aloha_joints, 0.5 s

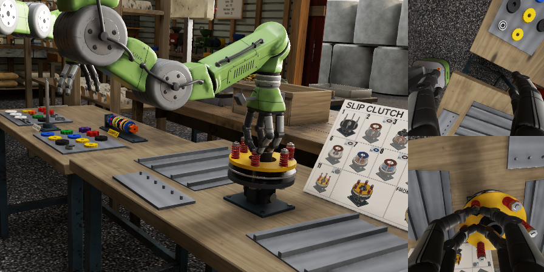R joints 21 1 46 66 118 150 33, 502 -355 989, 0 0 -100, 42 91 0, 10, tips 18 -13 145, 18 13 145, -18 5 145, -18 -4 145. L joints 22 37 37 27 135 127 -62, 622 415 1036, 1 0 -100, 100 9 1, 126, tips 19 74 147, 18 -74 147, -18 -74 146, -18 74 147. Torso joints 820. Base. Camera -482 -799 1250, 83 52 -22, 54 -84 6
[0.385, 0.652, 0.648, 0.477, 2.363, 2.208, -1.079, 1.00, 0.019, 0.074, 0.147, 0.018, -0.074, 0.147, -0.018, -0.074, 0.146, -0.018, 0.074, 0.147, 0.360, 0.026, 0.808, 1.151, 2.065, 2.617, 0.568, 0.08, 0.018, -0.013, 0.145, 0.018, 0.013, 0.145, -0.018, 0.005, 0.145, -0.018, -0.004, 0.145, 0.820, 0.000, 0.000, 0.000]

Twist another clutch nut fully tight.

[0.385, 0.653, 0.647, 0.476, 2.363, 2.208, -1.078, 1.00, 0.018, 0.073, 0.148, 0.018, -0.073, 0.147, -0.018, -0.075, 0.146, -0.018, 0.075, 0.146, 0.364, 0.031, 0.794, 1.164, 2.057, 2.628, 0.637, 0.00, 0.019, 0.017, 0.127, 0.016, -0.029, 0.116, -0.018, -0.035, 0.112, -0.018, 0.037, 0.111, 0.820, 0.000, 0.000, 0.000]
